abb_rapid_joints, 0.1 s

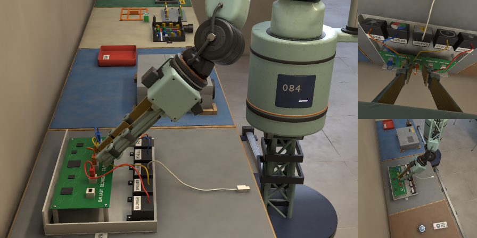R joints 22 48 106 -88 38 141, 761 -518 94, 7 -69 -72, 99 11 0, 34. Torso joints 158. Base. Camera 1744 -326 648, -90 -4 -43, -4 100 1
MoveAbsJ [21.9,47.8,105.9,-87.9,38.1,140.7], vmax, fine, tool0;
g_MoveTo 33.8;
Set_torso [157.7];
Set_base [0.0,0.0,0.0];

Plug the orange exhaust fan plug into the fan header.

MoveAbsJ [22.3,44.7,104.9,-74.1,34.1,126.5], vmax, fine, tool0;
Set_base [-0.2,0.0,0.0];
